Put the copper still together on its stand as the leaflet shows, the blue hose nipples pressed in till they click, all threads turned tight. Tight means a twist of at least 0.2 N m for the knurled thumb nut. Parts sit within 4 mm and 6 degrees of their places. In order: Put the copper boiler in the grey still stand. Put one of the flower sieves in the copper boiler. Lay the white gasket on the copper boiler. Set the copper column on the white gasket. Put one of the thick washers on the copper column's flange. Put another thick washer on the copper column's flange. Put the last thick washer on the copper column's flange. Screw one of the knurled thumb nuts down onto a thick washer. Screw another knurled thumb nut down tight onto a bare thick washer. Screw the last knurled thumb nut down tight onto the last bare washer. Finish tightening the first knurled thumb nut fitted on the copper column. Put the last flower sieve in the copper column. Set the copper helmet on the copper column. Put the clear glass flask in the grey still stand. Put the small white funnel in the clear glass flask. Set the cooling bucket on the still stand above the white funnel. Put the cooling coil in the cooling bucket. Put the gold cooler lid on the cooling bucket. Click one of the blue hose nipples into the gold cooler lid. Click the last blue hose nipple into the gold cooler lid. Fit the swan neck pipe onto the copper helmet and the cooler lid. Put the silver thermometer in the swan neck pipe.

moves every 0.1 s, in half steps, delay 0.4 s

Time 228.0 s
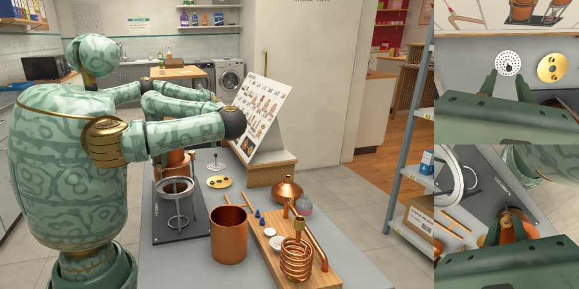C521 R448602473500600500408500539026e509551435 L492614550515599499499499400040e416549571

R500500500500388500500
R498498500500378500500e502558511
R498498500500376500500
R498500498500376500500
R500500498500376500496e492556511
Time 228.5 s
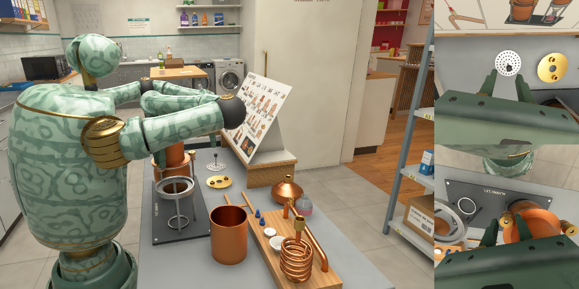C521 R448602473500600500434500575037e509545435 L492614550515599499499499400040e416550571

R498500500500392500488
R498500500500474500500
R500502500500560498490
R500500500500608500490e506454491
R500500500500620500490
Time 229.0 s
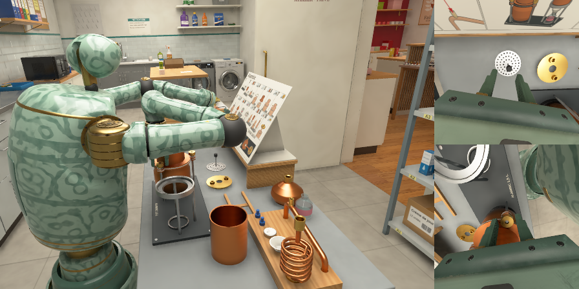C521 R448601473500600500404500474035e509560437 L492614550515599499499499400040e416549571

R500500500500620500500
R500498500500620498500e499450494
R500498500500620498500
R500498500500612500500
R498498500500580500500
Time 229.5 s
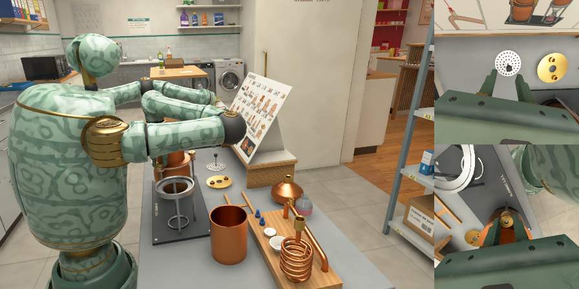C521 R448602473500600499401500514027e509554436 L492614550515599499499499400040e416549571

R498498500500546498500
hold
R498498502500508500500
hold
hold
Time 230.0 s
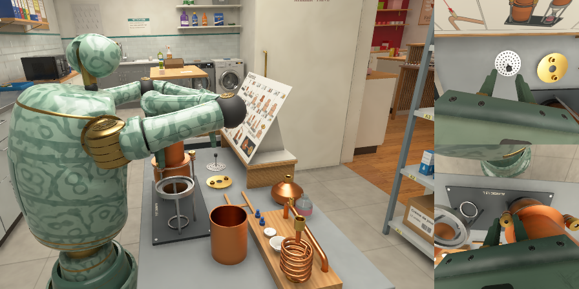C521 R448602473500600500454501589027e508542434 L492614550515599499499499400040e416549571

hold
R498498500500450500510
R498498500500400500507
R500498500502376500500e505560505
R500500500502376500500
